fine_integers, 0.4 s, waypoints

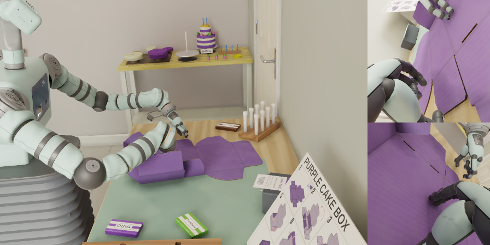R 516 -31 813, 1 2 -100, 16 99 2, 81, tips 13 -7 103, 18 89 104, 3 90 105. L 587 181 821, 40 -7 -91, -35 91 -22, 29, tips 13 -11 91, 13 -68 92, 5 -37 62. Base. Camera 552 -1316 1533, 2 92 -40, 100 -6 -8
51613,-3118,81310,2474,31207,369,8060,1327,-750,10262,1777,8907,10424,338,8955,10509,58656,18148,82137,-5627,26883,-2168,2872,1306,-1080,9092,1328,-6771,9197,501,-3655,6220,0,0,0

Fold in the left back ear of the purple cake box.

51595,-3305,80052,2485,31313,21,8031,1231,-549,10262,1769,8911,10449,265,8581,10689,59103,18073,82009,-5707,26829,-2195,2933,1306,-1069,9096,1316,-6819,9186,500,-3594,6228,5,-8,-5
